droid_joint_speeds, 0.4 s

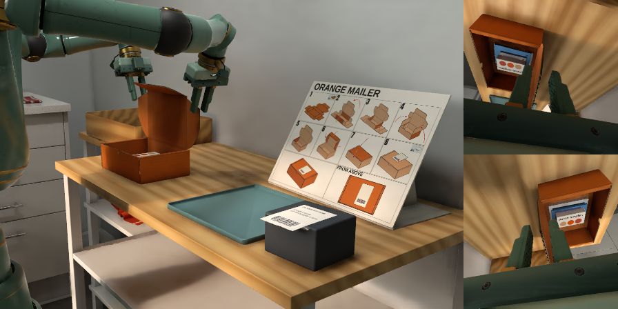R joints 84 20 -78 63 123 -94 -24, 585 -74 197, -3 38 -93, -100 -4 1, 24. L joints 72 39 -55 69 122 -111 -28, 574 258 198, 0 -38 -93, 100 3 -1, 24. Torso joints 364. Base. Camera -161 -1230 375, 58 79 -22, 80 -59 0

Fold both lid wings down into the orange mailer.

[-0.03, -0.04, 0.00, -0.06, -0.02, 0.02, -0.03, 1.00, -0.03, -0.02, 0.00, -0.02, -0.03, 0.03, -0.02, 1.00, 0.000, 0.000, 0.000, 0.000]
